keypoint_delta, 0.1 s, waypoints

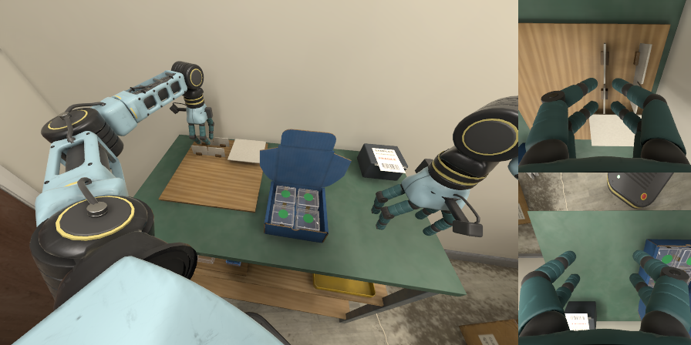R 297 355 199, 0 100 0, -99 0 14, 73, tips 19 -45 131, 19 45 131, -19 45 131, -19 -45 131. L -202 429 575, 1 100 -1, 15 1 99, 18, tips 19 17 131, 19 -17 131, -19 -17 131, -19 17 131. Base. Head 39 47. Camera 520, 0 73 68, 100 0 0

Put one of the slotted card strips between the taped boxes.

R500500498504500501495500503t500500500i500500500m500500500r500500500 L500501503499499498500500507t500500500i500500500m500500500r500500500 B500501500
